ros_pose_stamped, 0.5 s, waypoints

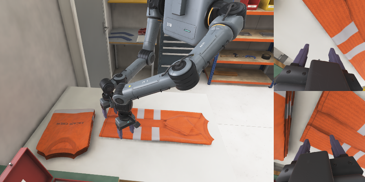R 492 -96 107, 0 0 -100, -100 0 0, 61. L 492 94 106, 0 0 -100, -100 0 0, 62. Base. Camera 809 682 869, -45 -68 -58, -83 55 0
right_pose: {position: {x: 0.4918, y: -0.0965, z: 0.1068}, orientation: {x: -0.707, y: 0.707, z: 0.001, w: 0.002}}
right_gripper: {position: 0.0613}
left_pose: {position: {x: 0.4918, y: 0.0940, z: 0.1062}, orientation: {x: 0.706, y: -0.708, z: -0.001, w: 0.001}}
left_gripper: {position: 0.0616}
base: {forward: 0.0000, left: 0.0000, turn_left: 0.000}

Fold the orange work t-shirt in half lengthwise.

right_pose: {position: {x: 0.4914, y: -0.0959, z: 0.1077}, orientation: {x: -0.707, y: 0.707, z: 0.001, w: 0.001}}
left_pose: {position: {x: 0.4915, y: 0.0939, z: 0.1072}, orientation: {x: 0.706, y: -0.708, z: 0.000, w: 0.001}}
base: {forward: 0.0236, left: 0.0951, turn_left: -0.304}
